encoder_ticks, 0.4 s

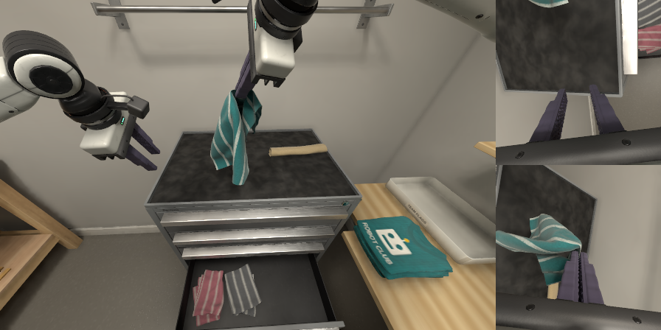R joints 118 26 -81 98 83 -79 -21, 546 -11 1272, 64 28 -71, 74 1 67, 2. L joints 92 53 -71 110 79 -94 -34, 522 236 1107, 42 -3 -91, -91 -2 -42, 39. Torso joints 402. Base. Head -3 40. Camera 155 -4 1381, 77 -4 -64, -5 -100 0
3388,2343,1124,3160,2993,1152,1812,2,3097,2646,1241,3301,2941,978,1657,39,402,0,0,2048,2014,2502

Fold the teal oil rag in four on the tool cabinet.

3389,2343,1124,3160,2992,1152,1812,3,3097,2646,1241,3301,2941,978,1657,39,402,0,0,2048,2014,2503
